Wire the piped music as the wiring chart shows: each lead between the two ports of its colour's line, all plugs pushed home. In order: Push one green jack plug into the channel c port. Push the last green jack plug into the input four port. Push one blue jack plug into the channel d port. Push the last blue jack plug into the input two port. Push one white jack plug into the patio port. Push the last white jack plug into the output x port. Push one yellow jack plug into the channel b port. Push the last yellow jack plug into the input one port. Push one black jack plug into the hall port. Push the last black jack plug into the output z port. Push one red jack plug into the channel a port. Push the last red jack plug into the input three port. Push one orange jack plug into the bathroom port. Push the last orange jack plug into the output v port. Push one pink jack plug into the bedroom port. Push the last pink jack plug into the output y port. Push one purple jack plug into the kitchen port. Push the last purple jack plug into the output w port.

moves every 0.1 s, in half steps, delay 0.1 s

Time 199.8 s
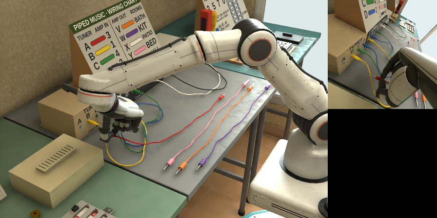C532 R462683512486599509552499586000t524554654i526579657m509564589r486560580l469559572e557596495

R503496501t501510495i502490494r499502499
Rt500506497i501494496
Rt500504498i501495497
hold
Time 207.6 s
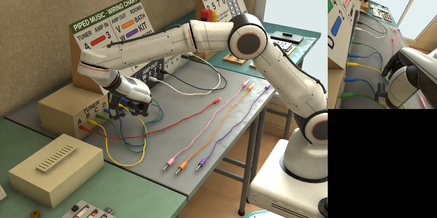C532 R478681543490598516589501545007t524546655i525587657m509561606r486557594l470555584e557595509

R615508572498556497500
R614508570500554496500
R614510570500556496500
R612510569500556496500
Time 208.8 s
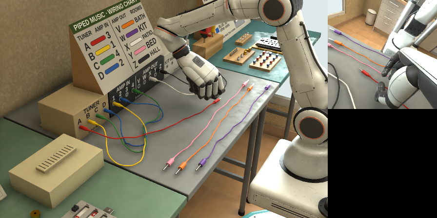C532 R543687583509599514581501441007t524546655i525587657m509561606r486557594l470555584e583583533

R531520519501514497500
R514512508
R506502501500502500500
hold
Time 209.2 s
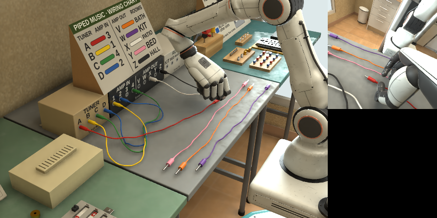C532 R547690586511599513577500436007t524546655i525587657m509561606r486557594l470555584e583584535

hold
R510514505500502500500
R517528513500506500500
R520536513500506500500
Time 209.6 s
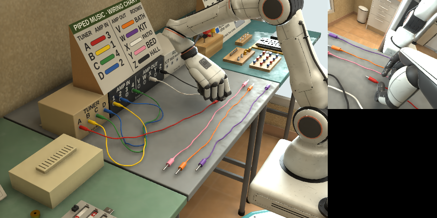C532 R549693587512599513575500434007t524546655i525587657m509561606r486557594l470555584e583584536

R514532510
R507526503501502502500
R504518500
R502508499
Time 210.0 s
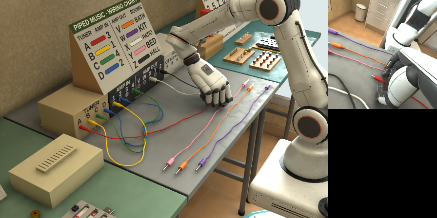C532 R551699588512598513574500432007t524546654i525587656m509561606r486557594l470555584e582585538

R502506499
Rt500504501i500496501
hold
Ri501496501
Rt500502500i501496500
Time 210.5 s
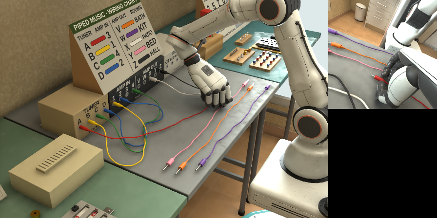C532 R551699588511598513574500432002t525549654i525584656m509561606r486557594l470555584e582585538

Rt499502500i500496500
Rt500502501i500496501
Rt500499500i499500500
Rt500503499i500497499m500500497r500500498l500501498
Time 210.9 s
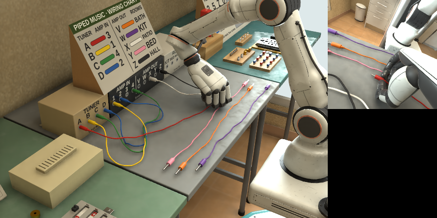C532 R551699588511598513574500432000t525551654i526580656m509561606r486557594l470555584e582585538

Rt501506497i501494497m500499495r500500496l501500496
Rt501507498i501493498r500500496l501501496
Ri501494498m500500495r500500496l501501496
Rm500500495r500500496l501501496
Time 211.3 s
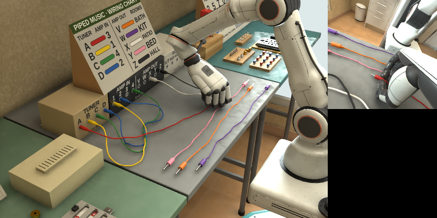C532 R551699588512599513574500432000t525552653i526579655m509561601r486557589l470556580e582585538

Rm500500495r500501496
Rm500500496r500501496l500501497
Rm500500496r499501496l500501497
R500494500t501509496i502491496m500501496r499501496l500501497
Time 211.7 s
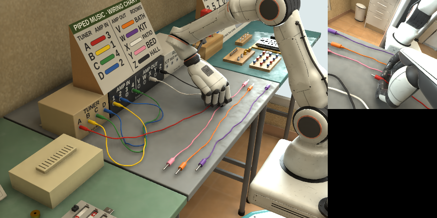C532 R551699588511599513574500432000t525553653i526579655m509561594r486558584l470558575e582585538

R498478497500498500500t501511496i502489495m500501497l500501498
R486464490500490500500t501511495m500502498r500502498l500501498
R469458481500474500500t501510496i501491495m500502498r500502498
R456464475502458499500t501511496i502489495l500501499
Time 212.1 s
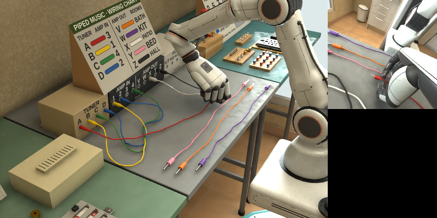C532 R547693586510599513580500439000t524553654i526578656m509563590r486560580l469559573e583584535

R448472473502448499500t501511495i502489494r499502499
R445478473501444497500t502512495i502488494
R445480473502444499500
R445484473500444500500
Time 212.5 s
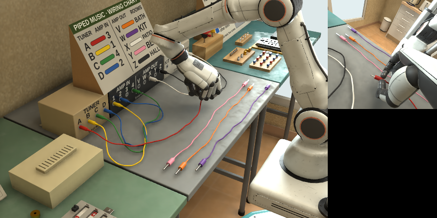C532 R537688582505598517596500471000t524553654i526578656m509564589r485561580l469560572e581583529

R445488473500446500500
R446490475500444500500
R445490476501442502500
R445490476501444502500
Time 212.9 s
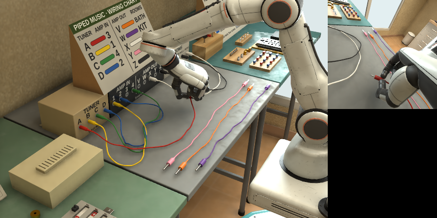C532 R523686575497599517598499519000t524553654i526578656m509564589r485561580l469560572e581581521

R446490475501446502500
R446488475501444502500
R447486476501444502500
R450486480501448502500
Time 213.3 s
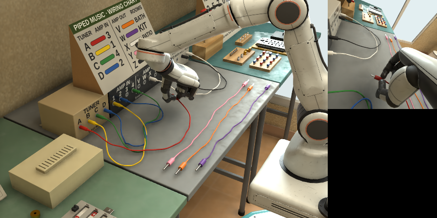C532 R510684570491599515582499557000t524553654i526578656m509564589r485561580l469560572e583579515

R452486480499452503500
R459490483498458501500
R465492486501466502500
R468496494501472502500
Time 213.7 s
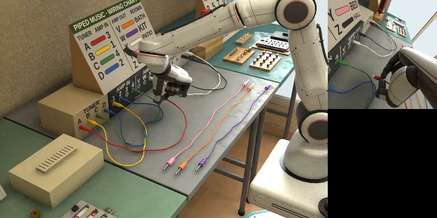C532 R500682566487599511560499580000t524553654i526578656m509564589r485561580l469560572e586578513

R472504501499482503500
R480506505499490503500
hold
R501498502
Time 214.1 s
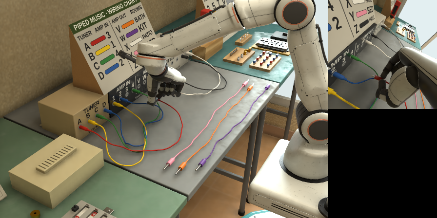C532 R496683566486599509552499585000t524553654i526578656m509564589r485561580l469560572e585578513

hold
hold
R480508513500504500500
R456516528501508502500
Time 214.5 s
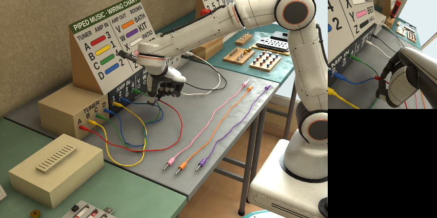C532 R494683567485598510553500585000t524553654i526578656m509564589r485561580l469560572e583579513

R441522537501508502500
R439518538499508503500
R445510537
R457504529501502502500
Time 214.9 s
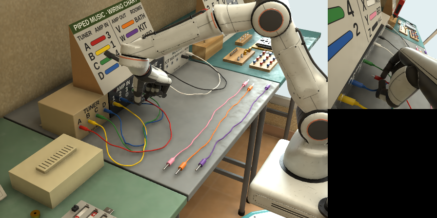C532 R481688575486598510558500582000t524553654i526578656m509564589r485561580l469560572e569587518

R471498518
R483498511501500502500
R489498509
R493498507
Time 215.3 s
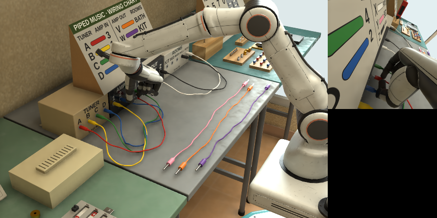C532 R476688578486598511558500581000t524553654i526578656m509564589r485561580l469560572e565590519

R496498505
hold
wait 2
R501500502t503518491i504482490
R499500503t503522488i504479487
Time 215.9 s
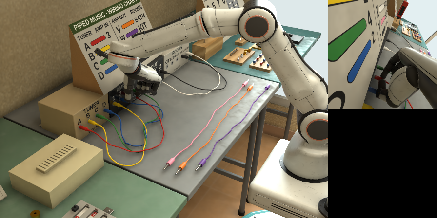C532 R475688578485598511558500581000t524553654i526578656m509564589r485561580l469560572e564590519

R498500504t504523488i505479487
R496498505
R494498506
R493496507
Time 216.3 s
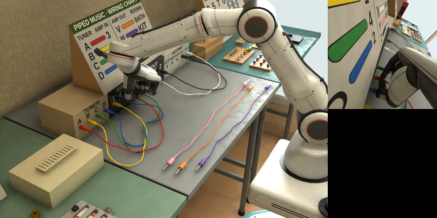C532 R475687579485598511558500581000t524554654i526578656m509564589r485561580l469560572e564591520

hold
R498498504
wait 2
R499498503t502512494i502488494
R501498502t501500500i500499500
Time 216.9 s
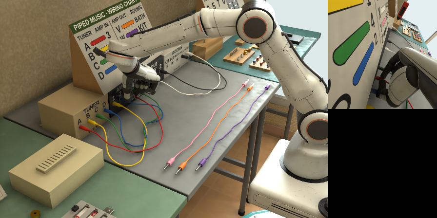C532 R474687579485598511558500581000t524554654i526578656m509564589r485561580l469560572e563591520

R503498501t500499500i500501500
R504500500t500499500i500501500
R505500497t500498499i500502499
R507500496t500498499i500503499
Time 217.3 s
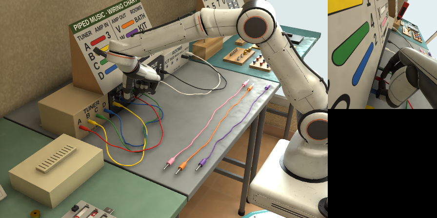C532 R474687579485598511558500581000t523552655i526580657m509564589r485561580l469560572e564590520

R510500496t500497500
R513498494i499503500
R513498494500498500500i499502501
R513498494500496500500t501504500i500499501m499498516r501496514l501496513
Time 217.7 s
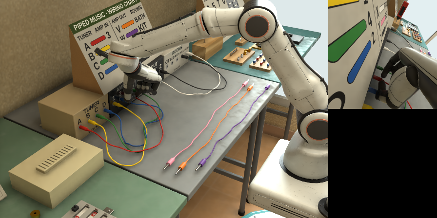C532 R476687578485598511558500582003t523549654i526583656m509564589r485561580l469560572e566589519

R512498497499492498500t501506500i500496500
R510498496499488498500i501495500
R506498499t500504500i501495500
Rt500503500i501495500
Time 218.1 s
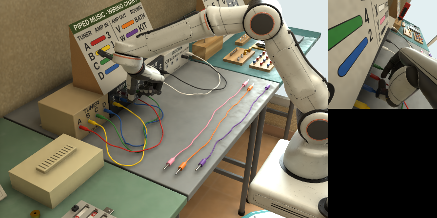C532 R478687577485598509552500585000t524555654i526580657m509561605r486557593l470556585e568587519

R501496502t500503500i500495500
R499496503t500503500i500495499
R496494505t500504500i500500499
R494494506t500500499i500499499
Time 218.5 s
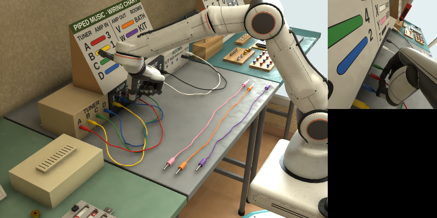C532 R478687577485598509552500585000t524557655i526576658m509562605r486557594l470556585e568587519

R493494507t502503498i501496498m500500499r499500499l501500499
R493496507t502504497i501493497m500500496r499500496l501500496
R490496506t501506497i501493497m500500495r500500496
R488496507i501492496m500500495r500500496l501500496
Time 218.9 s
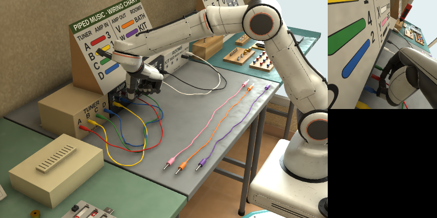C532 R477687578486599509553500585000t524556655i526577657m509562603r486557592l470556583e567588519

R487496510t502507497m500500496r500500496l501501496
R486494511t502508496i502491495m500500496r500501496
Rm500500496r500501496l500501497
Rm500500496r500501496l500501497
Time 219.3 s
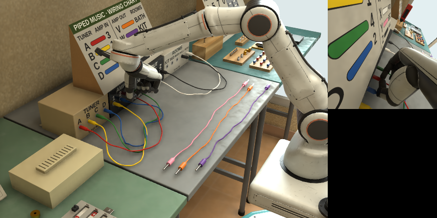C532 R475686579486599509553500585000t523556655i526576658m509562597r486557586l470557578e566589520

Rm500500496r500501496l500501497
Rm500500496l500501497
Rt501506497i501493496
R494496506t500502499i500498499m500500501r500500501l500500501
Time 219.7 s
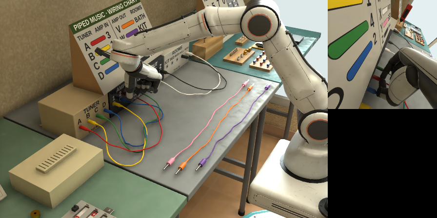C532 R475686579486599509553500585000t523556655i526576658m509562591r486558581l469558574e566589520

R499496503t500499500i500501500m500500503
R501496502t500498500
R504494500t500497500i500502500
R516478495t500497500i500503500
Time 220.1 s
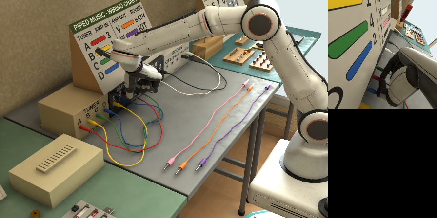C532 R475686579485598509553500585000t523556655i526577658m509562593r486558583l469558575e566589519

R532464492500504500500t500495500i499507500m500500502r500499502l501499502
R563466503500518500500t501492500i499509499m500501505r499501505l500500503
R592482518498532501500t501494500m500501506r500500505l500500504
R609496531497542499500m500501505r500500505l500500504
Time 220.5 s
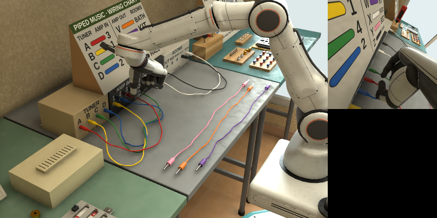C532 R485680579485598511560500580005t524548655i525586657m509563597r486558586l469558578e575584519

R618504535499546498500
R620508538499548498500i500499500m500500503r500500503l500500502
R623508539499550498500r500500503l500499502
R620508538500550496500m500500503
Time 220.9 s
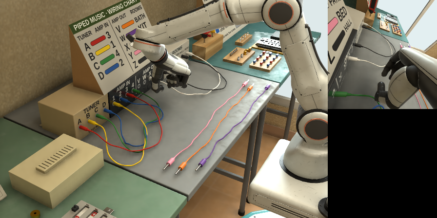C532 R510681587489598514583501556008t524546655i525588657m509563602r486558591l469558582e583580521

R623508539500550496500r500499502l501499501
R620508538501550497500m500499502l501499501
R620508538499550498500l501499501
R619510539498550497500l501499501
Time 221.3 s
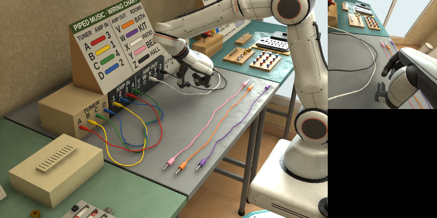C532 R532683594494598517596501527007t524546655i525587657m509562604r486557593l469556583e588578523

R621510540500550496500
R621508540501550497500l500500501
R616508538501548497500
R607508535501546497500
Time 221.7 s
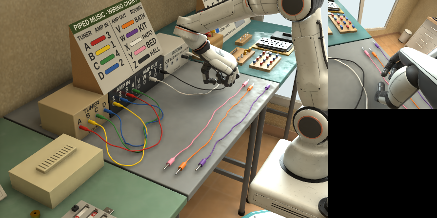C532 R561685604501598517599502487007t524546655i525587657m509562605r486557594l470555584e595578528

R595508531499540498500
R584508528499534498500
R569508523500528496500
R550514516500522496500
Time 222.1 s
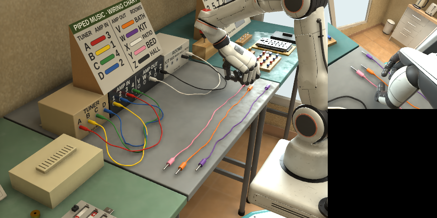C532 R579686609505599516593502462007t524546655i525587657m509562605r486557594l470556585e598578532

R532520510501514497500
R515514505
R504504500
hold
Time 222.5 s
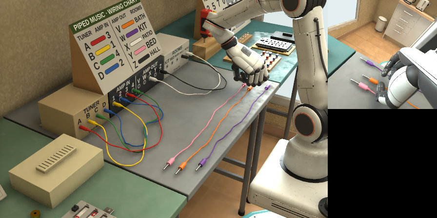C532 R586690612508599515588500452007t524546655i525587657m509562605r486557594l470556585e598579536

hold
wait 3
R499500498
hold
hold
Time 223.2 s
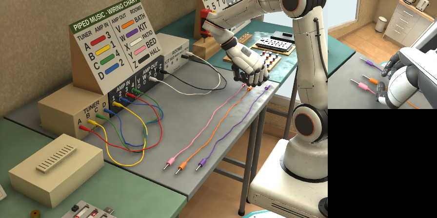C532 R586690612508598515588500452007t524546655i525587657m509562605r486557594l470556585e598579536

hold
R505514504500502500500
R511528510500506500500
R511536510
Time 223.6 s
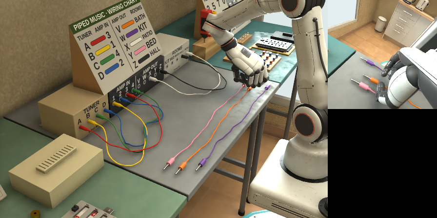C532 R587693613509598515587500451007t524546655i525587657m509562605r486557594l470556585e597580538

R507534507501504502500
R504526502
R503518501
R500508500
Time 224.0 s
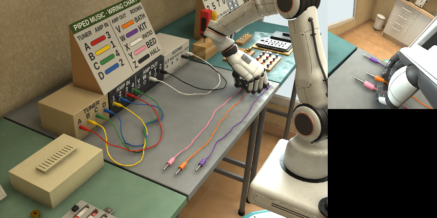C532 R588699614509598515586500449006t524547654i525587656m509562605r486557594l470556585e596582541

hold
Rt500502500i500498500
Rt500504500i500495500
hold
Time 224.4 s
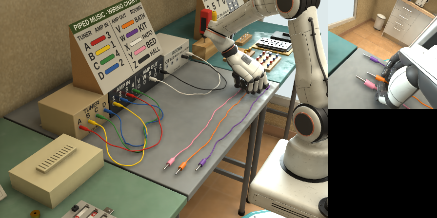C532 R588699614508598515586501449003t524548654i525585656m509562605r486557594l470556585e596582541

Rt500503501i500496501
Rt500498501i500501501
Rt500501499i500498499m499500499r500500499l500500499
Rt501505498i501494498m500500496r500500496l501500496
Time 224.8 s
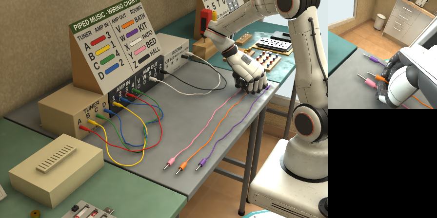C532 R588699614508598515586500449001t524550654i526582656m509562605r486557593l470556585e596582541

Rt501507497i501493497m500500495
Rm500500495r500500496l501501496
Ri501494498m500500495r500500496l501501496
Ri501494498m500500496r500500496
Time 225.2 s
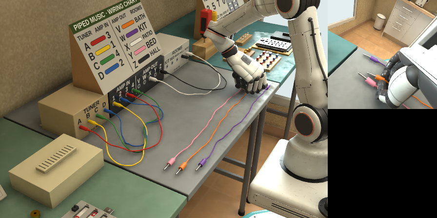C532 R588699614508598515586500449000t525551653i526580655m509562599r486557589l470556580e596582542

Rm500500496r499501496l500501497
Rm500500496r499501496l500501497
R501498497t501508498i502492497m500500496r500501496l500501497
R500484496t501511496i502490495m500501496r500501497l500501497
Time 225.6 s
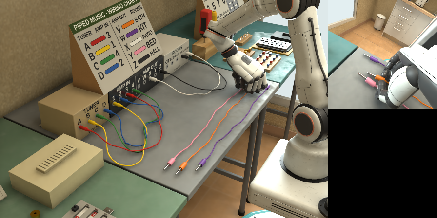C532 R588699614509598515586500449000t525551654i526580656m509562593r486557583l470558575e596582541

R494468494499496498500t501512495i502489494r500502498
R480458506499480498500t501509497i501492496m500502498r499502498l500501498
R466460517498464497500t501507497i501493497
R456468528499454494500t501508497i501492496m500501499r499502499
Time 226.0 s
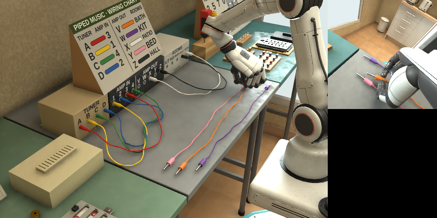C532 R585692615508599515591499458000t524551654i526580656m509564590r486559580l469559573e597581539

R451476535500448493500t501510496i501490495r500502499
R450480536501444494500t501511495i502489494
R450482536501444494500t502512495i503488494
R450486536501442494500i502488494
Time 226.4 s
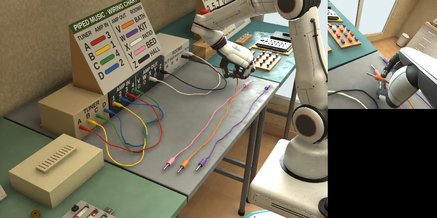C532 R574687622506598517600495496000t524552654i526580656m509564589r486561579l469559572e594580536

R451488538502442496500
R451488538504442495500
R451486538505444497500
R450486536505444497500
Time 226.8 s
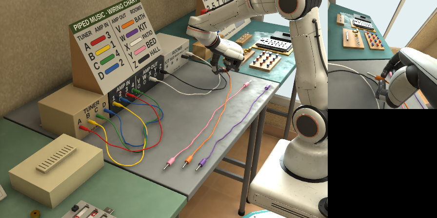C532 R563685631503598519592490538000t524552654i526580656m509564589r486561579l469559572e594579533

R451486535505446497500
R455486533505450497500
R461486532506454499500
R466490526506460501500
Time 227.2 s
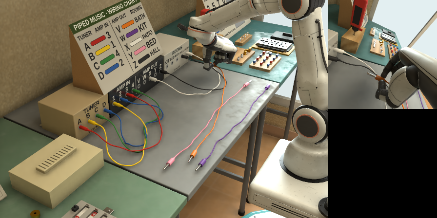C532 R551682640498598521567486573000t524552654i526580656m509564589r486561579l469559572e596578530

R471494521506466501500
R472500520504476500500
R476506518503486501500
R486506511t501510496i502490495
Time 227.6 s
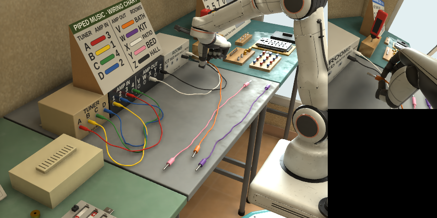C532 R545683644494597522552484584000t524552654i526580656m509564589r486561579l469559572e596578531

Rt501511495i502489494
Rt502510496i502490495
Rt501506498i501493497
R498500501t501505498i501495497
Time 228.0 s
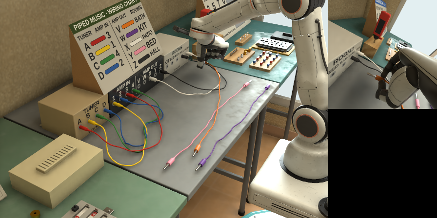C532 R544683645494597522552484584000t524551654i526580657m509564589r486561579l469559572e596578531

R483506511501502502500
R466514521502504503500
R453520527502506503500
R450518529502506503500t501507497i501493497
